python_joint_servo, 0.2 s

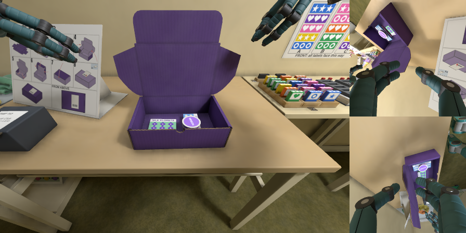R joints 72 55 -37 74 97 -91 -137, 562 -212 1009, 3 48 -88, -98 18 6, 30, tips 0 -24 146, 12 23 147, -12 23 147. L joints 43 81 -36 107 110 -43 -97, 504 240 977, 40 -65 -64, 59 72 -36, 30, tips 0 24 146, 12 -23 146, -12 -23 146. Torso joints 477. Base. Head 0 38. Camera 194 0 1043, 79 0 -61, 0 -100 0
right.servo_j([1.250, 0.956, -0.650, 1.291, 1.699, -1.594, -2.398])
right.gripper.move(0.030)
right.move_thumb(0.000, -0.024, 0.146)
right.move_index(0.012, 0.023, 0.147)
right.move_middle(-0.012, 0.023, 0.147)
left.servo_j([0.758, 1.407, -0.628, 1.873, 1.913, -0.754, -1.689])
left.gripper.move(0.030)
left.move_thumb(0.000, 0.024, 0.146)
left.move_index(0.012, -0.023, 0.146)
left.move_middle(-0.012, -0.023, 0.146)
torso.move(0.477)
base.move(0.000, 0.000, 0.000)
head.move(0.001, 0.662)

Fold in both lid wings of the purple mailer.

right.servo_j([1.248, 0.881, -0.664, 1.198, 1.682, -1.569, -2.598])
right.move_index(0.012, 0.023, 0.146)
right.move_middle(-0.012, 0.023, 0.146)
left.servo_j([0.742, 1.285, -0.523, 1.687, 2.061, -0.947, -2.140])
left.move_thumb(0.000, 0.024, 0.145)
torso.move(0.479)
